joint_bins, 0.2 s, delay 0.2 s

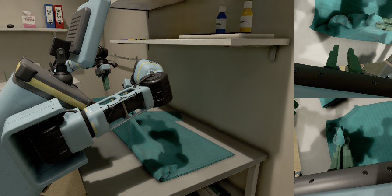R joints 143 4 -92 79 122 -59 -9, 501 165 937, -8 59 -80, 98 -11 -18, 3. L joints 152 71 -85 114 125 -95 51, 425 290 980, 1 -37 -93, 0 -93 37, 22. Torso joints 250. Base. Camera 55 -799 1236, 48 83 -27, 86 -50 0

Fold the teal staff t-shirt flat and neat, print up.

133 132 131 137 132 121 140 10 128 130 129 126 129 126 125 52 128 128 128 128
